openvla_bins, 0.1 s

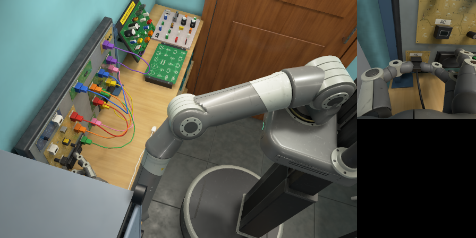R -401 223 1043, -92 -30 25, 39 -76 53, 11, tips 0 -19 156, 30 95 176, 0 16 159, -30 95 176. Base. Camera 1946, 11 -55 -83

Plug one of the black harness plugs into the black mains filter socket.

127 128 128 128 128 128 0 128 128 128 128 128 128 128 128 128 128 128 128 128 128 128
